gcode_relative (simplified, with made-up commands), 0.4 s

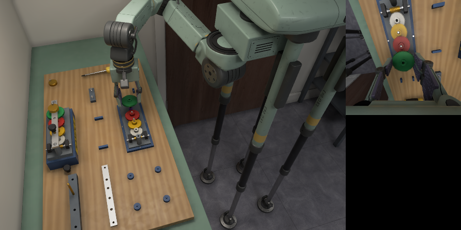R 545 -43 105, 0 1 -100, 97 -23 0, 51. Base. Camera 634 658 791, -22 -63 -74, -95 33 1

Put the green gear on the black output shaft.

G91 G1 X0.1 Y0.1 Z-8.1 A0.0 B0.0 C0.0 S38.4
